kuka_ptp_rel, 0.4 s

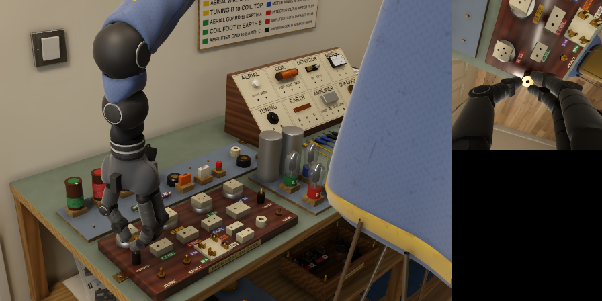R joints 97 -11 -121 104 -58 0 1, 518 240 91, 0 -1 -100, -93 -37 1, 12, tips 0 -20 177, 15 17 178, -15 13 178. Torso joints 847. Base. Camera -166 665 670, 65 -62 -44, -68 -73 4

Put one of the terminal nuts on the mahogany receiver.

PTP_REL {A1 -0.75, A2 -0.13, A3 -0.54, A4 -0.51, A5 0.26, A6 -0.54, A7 -0.35}
GRIP(0.0)
SET_torso({t1 0.9})
